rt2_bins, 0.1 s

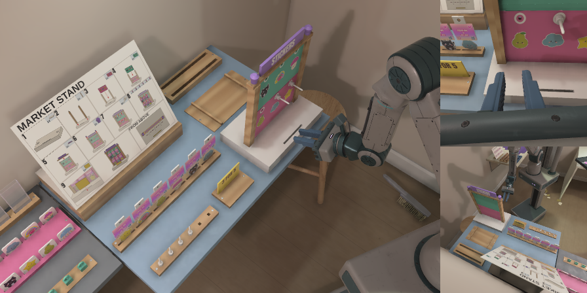R 549 120 158, 76 46 -45, 54 -84 4, 22. Base. Camera -56 643 1218, 52 -23 -83, -40 -92 1

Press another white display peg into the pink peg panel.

0 117 133 129 121 138 131 205 128 128 128
